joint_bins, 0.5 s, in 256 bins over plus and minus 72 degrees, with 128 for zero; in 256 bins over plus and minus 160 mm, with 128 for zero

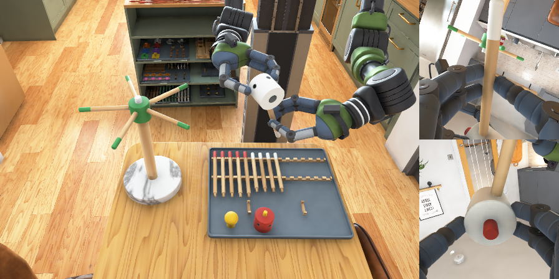R joints 1 11 124 -14 -52 -79, 691 -188 1396, 88 47 -5, -46 88 9, 42, tips 0 -30 144, 12 30 146, -12 29 146. L joints -13 42 67 53 -66 -141, 684 -141 1303, -29 -93 -25, 93 -21 -30, 7, tips 0 12 144, 12 -12 146, -12 -12 146. Torso joints 816. Base. Camera 1234 -270 1762, -72 -2 -69, -3 100 0

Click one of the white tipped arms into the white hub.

128 128 128 128 128 128 55 128 128 128 128 128 128 128 128 128 131 129 128 129 126 127 22 128 130 128 128 125 128 128 125 128 128 128 128 128
